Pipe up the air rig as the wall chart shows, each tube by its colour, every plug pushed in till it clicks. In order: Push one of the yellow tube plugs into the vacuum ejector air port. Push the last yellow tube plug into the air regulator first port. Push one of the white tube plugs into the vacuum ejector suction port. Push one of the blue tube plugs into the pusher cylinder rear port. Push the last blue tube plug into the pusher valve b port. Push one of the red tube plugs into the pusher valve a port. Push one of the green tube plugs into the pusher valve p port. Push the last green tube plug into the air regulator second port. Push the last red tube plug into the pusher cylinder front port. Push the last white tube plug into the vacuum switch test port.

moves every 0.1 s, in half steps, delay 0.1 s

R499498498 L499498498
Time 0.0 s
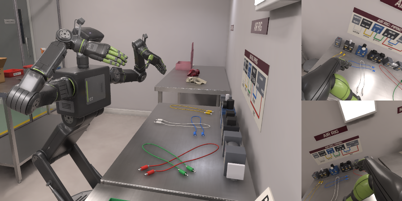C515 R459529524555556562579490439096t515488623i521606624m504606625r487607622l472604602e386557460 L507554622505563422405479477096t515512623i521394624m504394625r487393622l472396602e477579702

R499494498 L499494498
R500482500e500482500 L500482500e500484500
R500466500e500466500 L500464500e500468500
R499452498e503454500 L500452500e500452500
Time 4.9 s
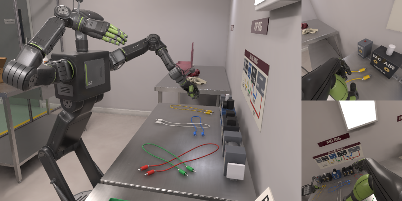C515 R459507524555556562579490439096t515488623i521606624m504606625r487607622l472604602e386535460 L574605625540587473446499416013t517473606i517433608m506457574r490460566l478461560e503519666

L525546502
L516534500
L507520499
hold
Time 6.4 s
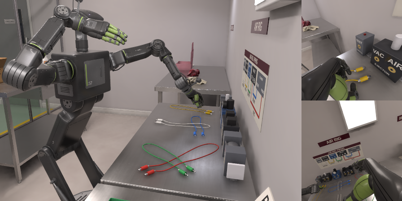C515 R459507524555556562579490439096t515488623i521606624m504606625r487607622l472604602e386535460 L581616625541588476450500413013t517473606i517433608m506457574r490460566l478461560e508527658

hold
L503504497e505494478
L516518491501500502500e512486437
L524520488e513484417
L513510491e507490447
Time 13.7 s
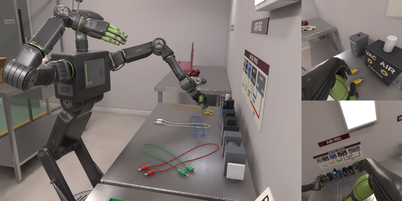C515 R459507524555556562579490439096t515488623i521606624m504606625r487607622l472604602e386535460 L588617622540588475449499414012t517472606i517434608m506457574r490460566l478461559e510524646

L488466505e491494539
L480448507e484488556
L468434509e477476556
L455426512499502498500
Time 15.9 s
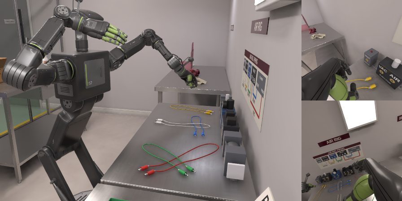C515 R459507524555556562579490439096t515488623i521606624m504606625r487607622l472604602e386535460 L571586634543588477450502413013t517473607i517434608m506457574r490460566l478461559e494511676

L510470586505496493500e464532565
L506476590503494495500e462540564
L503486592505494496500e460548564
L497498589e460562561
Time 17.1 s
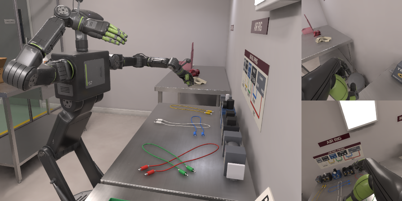C515 R459507524555556562579490439096t515488623i521606624m504606625r487607622l472604602e386535460 L571594674542589483452505412013t517473607i517434608m506457574r490460566l478461559e476557703

L503536439497496503500e525594449
L504524425496498501500e530582440
L505512417496502501500e533570434
L505502411497504500500e535558430
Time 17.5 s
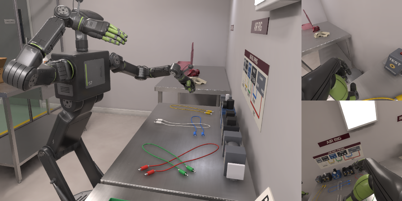C515 R459507524555556562579490439096t515488623i521606624m504606625r487607622l472604602e386535460 L572603661540590481454502411013t517473607i517434608m506457574r490460566l478461559e481577692

L505494414499504498500e534546432
L503488418499504498500e531536434
L502484425497504500500e526528438
L498482433497504497500e523518446
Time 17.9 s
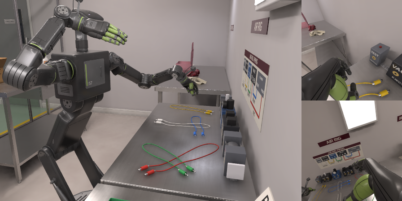C515 R459507524555556562579490439096t515488623i521606624m504606625r487607622l472604602e386535460 L574602642540589478451501413013t517473607i517434608m506457574r490460566l478461559e488587678

L497482444497504497500e518512456
L497484460499504498500e515508466
L499488474
L498494489
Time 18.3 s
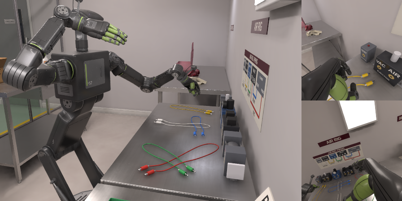C515 R459507524555556562579490439096t515488623i521606624m504606625r487607622l472604602e386535460 L574599629540588476449500414013t517473607i517434608m506457574r490460566l478461559e492590668

L497496497
hold
hold
hold
L507514499
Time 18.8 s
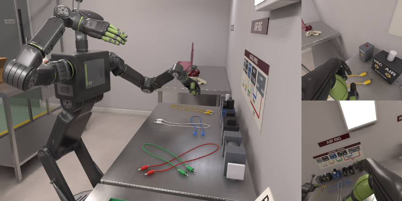C515 R459507524555556562579490439096t515488623i521606624m504606625r487607622l472604602e386535460 L574599628540588476449500414013t517473607i517434608m506457574r490460566l478461559e493591666

L516530497
L520546496
L522552495
L519552494
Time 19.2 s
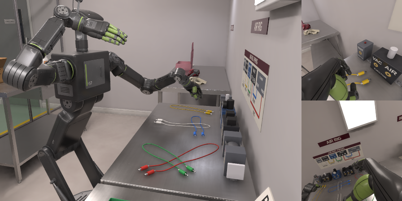C515 R459507524555556562579490439096t515488623i521606624m504606625r487607622l472604602e386535460 L578607627540589476448500414013t517473607i517434608m506457574r490460566l478461559e492592665

L515546495
L510536497499500498500
L506526498
L502514499
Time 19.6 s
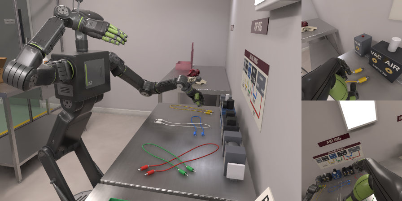C515 R459507524555556562579490439096t515488623i521606624m504606625r487607622l472604602e386535460 L581616626540588476448500414013t517473607i517434608m506457574r490460566l478461559e491595662

hold
L498498501
hold
L500498500t500495500i500505500
L515500493504498505500
L528504484508498512500i500505500
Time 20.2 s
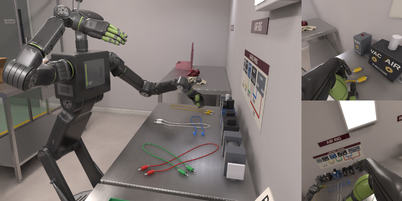C515 R459507524555556562579490439096t515488623i521606624m504606625r487607622l472604602e386535460 L582618626540588476448500414011t517472607i517435608m506457574r490460566l478461559e491596662

L540512476510500518500t500498500i500503500
L544522475513500521500
L540532476513500518500t500498500
L530536482508498512500t501500499i501503499
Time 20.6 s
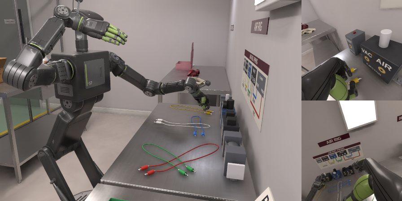C515 R459507524555556562579490439096t515488623i521606624m504606625r487607622l472604602e386535460 L590621622529594483449500414004t517467607i518439608m506457574r490460566l478461559e499591649

L515534490t500499500i500501500
L506528498501500502500t500499499i500502499
L500516500t500499500i500499500
hold
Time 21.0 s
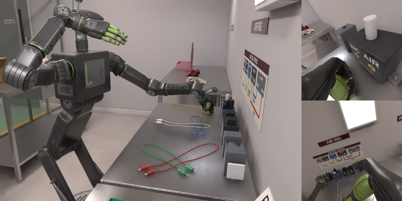C515 R459507524555556562579490439096t515488623i521606624m504606625r487607622l472604602e386535460 L594628620524596486450500413002t518466606i518442607m507457573r490460566l478461559e502588641

hold
Lm499499503
Li499499501
Lt500496501i500504501
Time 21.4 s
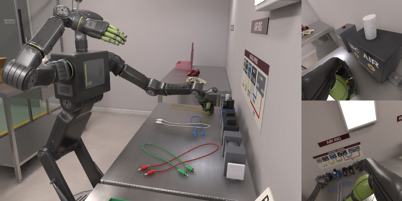C515 R458507524555556562579490439096t515488623i521606624m504606625r487607622l472604602e386535460 L594628619524596487450501414002t518465606i519441607m506457572r490460566l478461559e502588640

L498508501m500500502
L500508500i501505500
Lt500501500i500499500
Lt500500499i500502499m500500501
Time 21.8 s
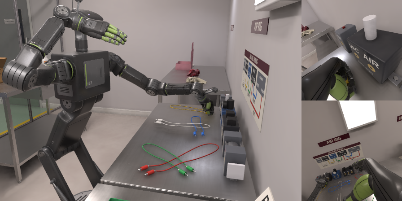C515 R458507524555556562579490439096t515488623i521606624m504606625r487607622l472604602e386535460 L594628620524596487450501413000t518462607i519444608m506457573r490460566l478461559e502588640

Lt501497497i501505497m500500498r500500497l501499498
L496508498t501494496i501507496m500500497
L496506495i501506497m500500497r500500497l501500497
L495504491m500500497r500500497l500500498
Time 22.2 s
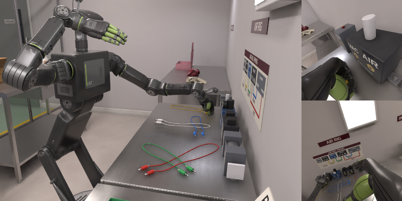C515 R459507524555556562579490439096t515488623i521606624m504606625r487607622l472604602e386535460 L595629619524596487450500414000t518462605i519446606m506457570r490460564l479460558e502588640

L493502485i501505499m500500497r500500497l500500498
L490502482m500500497r500500497l500500498
L493502485m500500497r500500497l501499498
L495502491
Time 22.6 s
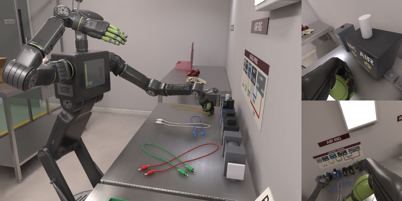C515 R459507524555556562579490439096t515488623i521606624m504606625r487607622l472604602e386535460 L594628617524596487450500414000t518462605i519446607m506457567r490460560l479460555e502588638

L496502495t501494498i501506498m500499498r500499498l500499498
hold
hold
Lt501493497i500506497m500499499r500499498l500499498
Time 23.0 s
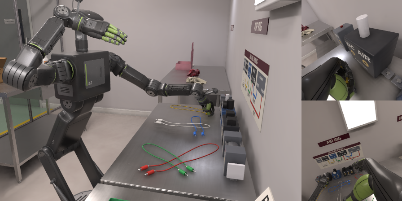C515 R459507524555556562579490439096t515488623i521606624m504606625r487607622l472604602e386535460 L593628615524596487450500414000t518462605i520446607m506456564r490459558l479459553e502588638

L497502500t501496498i500504498r500499499l500500499
Lt500499500i500501500m500501500r500500501l500500501
L496500501t500502500i500499500m500501501
Lt500504500i500496500
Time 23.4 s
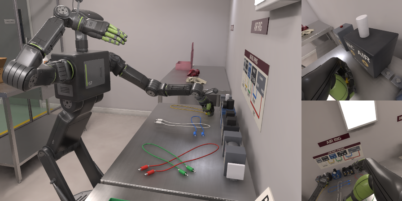C515 R459507524555556562579490439096t515488623i521606624m504606625r487607622l472604602e386535460 L594628615524596487450500414000t518462606i519446607m506455563r490459557l478459552e502588637

L495496504499500498500t500506500i500492500m500500501l500501501
L491486508496500495500t500510501i499487501m500501505r500501504l500500502
L483474514495500491500t500507501m500500506l501502503e490510538
L471472522493500485500i499496500m500500506l501502503e480518557
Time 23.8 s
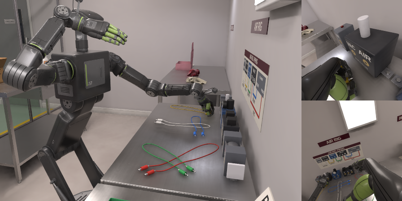C515 R459507523555556562579490439096t515488623i521606624m504606625r487607622l472604602e386535460 L593627615525596485450500414008t517469606i519437607m506456565r490459559l478459554e501589639

L461476525489500484500i499500500m500500505r500500502l500501504
L460482527489500484500m500500504r500500502l500500503
L466484524490500485500r500500502
L470488520494500490500r500500502l501500501
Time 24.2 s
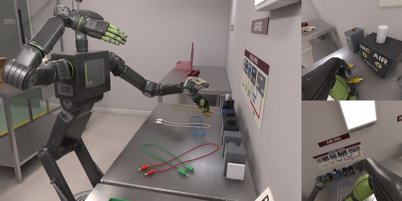C515 R459507524555556562579490439096t515488623i521606624m504606625r487607622l472604602e386535460 L586622620536591479449500414013t518473606i518433608m506457573r491460563l478461558e495594653

L476492515498500494500r500500502
L485496507l500500501
hold
hold
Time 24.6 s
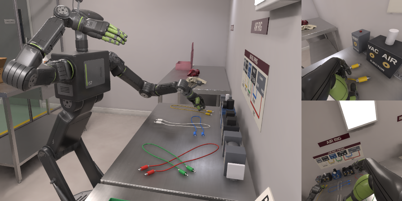C515 R459507524555556562579490439096t515488623i521606624m504606625r487607622l472604602e386535460 L581621623541588476449500414013t518473606i517433608m506456574r491460565l479461559e491597659

L512506492499506498500
L523514483497514500500
L524522482498516501500
L523528483500516500500
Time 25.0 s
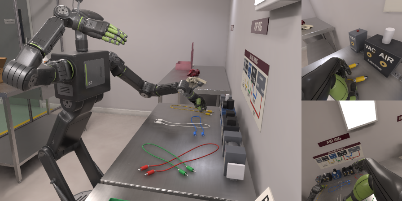C515 R459507524555556562579490439096t515488623i521606624m504606625r487607622l472604602e386535460 L584623621539588474445500416013t518473606i517433608m506456574r491460566l479461560e491597658

L515528487
L508522493
L502512499
L497508500500502500500
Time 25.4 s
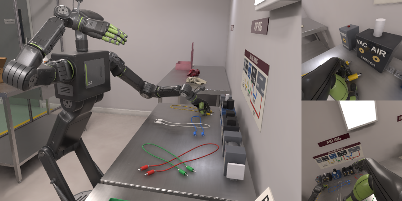C515 R459507524555556562579490439096t515488623i521606624m504606625r487607622l472604602e386535460 L588628618537588471439500420013t518473606i518434607m506456574r491460566l479461560e492597656

hold
Lr499500501
Lt500495500i500504501
hold
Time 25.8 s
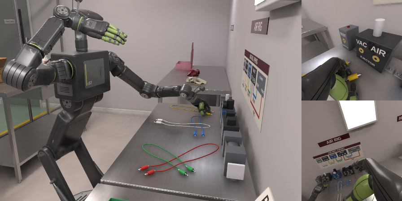C515 R458507524555556562579490439096t515488623i521606624m504606625r487607622l472604602e386535460 L588628618537588471439500421013t518473606i518434607m506456574r490460566l479461560e492597656

Li500504501
Li500504501
Lt499499500i500504501
Lt499498500i500504501
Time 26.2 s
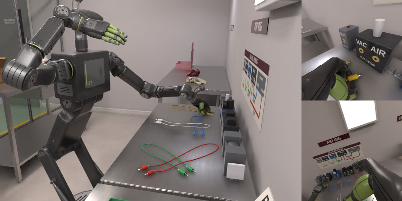C515 R459507524555556562579490439096t515488623i521606624m504606625r487607622l472604602e386535460 L588628618538588471439500421006t518468606i518438607m506456574r490460566l479461560e492597656

Lt500497500i501504501
Lt500499500i500500501
L497508500t501493496i501507496m500500499r500500498l500500499
Lt502485491i503515491m500500497r500500497l501500497
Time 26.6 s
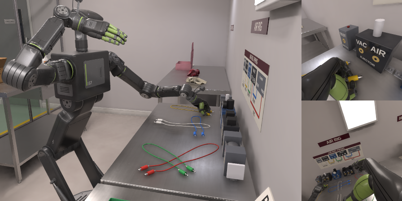C515 R459507524555556562579490439096t515488623i521606624m504606625r487607622l472604602e386535460 L588628618538588471439500421003t518467607i519441608m506456574r490460566l479461560e492597656

Lt503480488i504519488m500500497
Lm500500497r500500497l501499497
Lt502480488m500500497r500500497
Lm500500497r500500497l501500498
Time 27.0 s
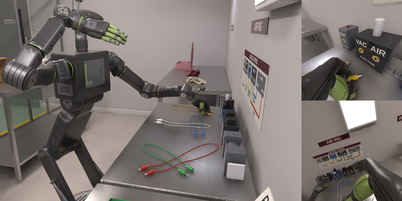C515 R459507524555556562579490439096t515488623i521606624m504606625r487607622l472604602e386535460 L588629618537588471439500421001t519465606i519443606m506456570r490460563l479460557e492597656

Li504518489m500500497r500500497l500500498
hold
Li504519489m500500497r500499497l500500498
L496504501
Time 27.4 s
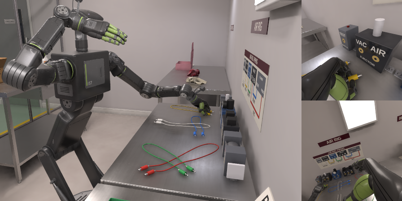C515 R459507524555556562579490439096t515488623i521606624m504606625r487607622l472604602e386535460 L588628618537588471439500421000t519465606i519442606m506456566r490460560l478460554e492597656

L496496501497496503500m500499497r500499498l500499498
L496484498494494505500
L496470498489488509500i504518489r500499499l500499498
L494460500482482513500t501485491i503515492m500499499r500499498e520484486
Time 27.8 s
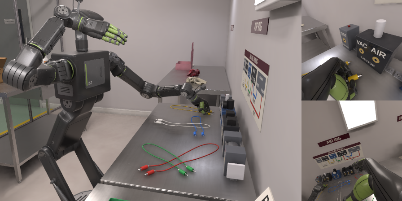C515 R459507524555556562579490439096t515488623i521606624m504606625r487607622l472604602e386535460 L588627618536588470441496419001t519465606i518443607m506455563r490459557l478459552e492597655

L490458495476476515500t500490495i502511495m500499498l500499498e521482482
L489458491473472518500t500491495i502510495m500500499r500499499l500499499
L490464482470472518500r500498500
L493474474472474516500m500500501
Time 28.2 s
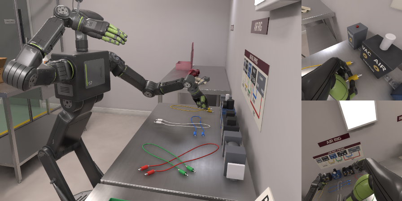C515 R459507524555556562579490439096t515488623i521606624m504606625r487607622l472604602e386535460 L586618616532586460459474412002t518465606i518442608m506455562r490458555l478458550e496594651

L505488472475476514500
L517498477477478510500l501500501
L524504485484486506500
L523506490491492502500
